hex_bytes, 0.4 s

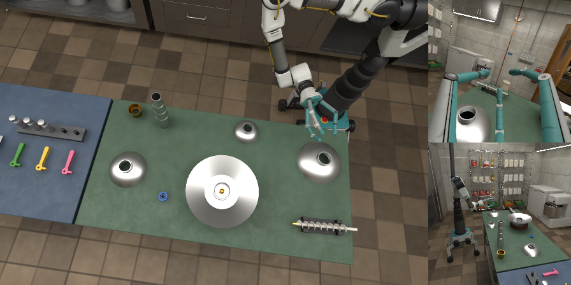R 456 880 371, 17 -8 -98, -96 21 -18, 52, tips 0 -33 199, 28 16 200, -28 16 200. Base. Camera 1105, 4 93 35, 100 -5 0

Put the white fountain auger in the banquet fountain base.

7828099F15D89D0A5AB31800800800800800800800800800800800800
